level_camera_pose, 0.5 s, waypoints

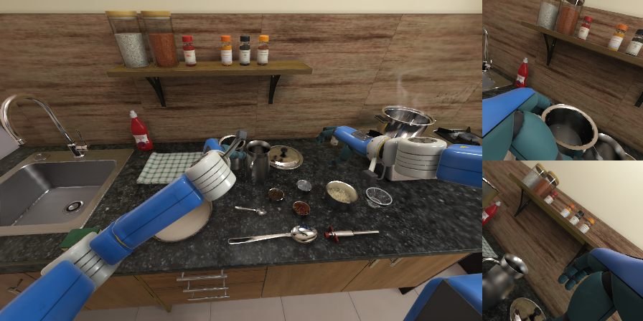R 261 334 467, -24 84 49, -36 -55 75, 58, tips 15 10 124, 21 83 125, 4 83 125. L -22 321 452, 56 51 66, 77 0 -64, 53, tips 15 -13 124, 21 -80 125, 4 -81 125. Base. Head -9 38. Camera 1419, 0 62 78, 100 0 0
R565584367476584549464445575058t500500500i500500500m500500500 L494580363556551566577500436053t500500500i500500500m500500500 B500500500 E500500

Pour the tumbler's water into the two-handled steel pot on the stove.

R566584367476584549464445575058t500499500m500500499 L495580363555551566577500436038t501485498i500509499m500506499 B478362443
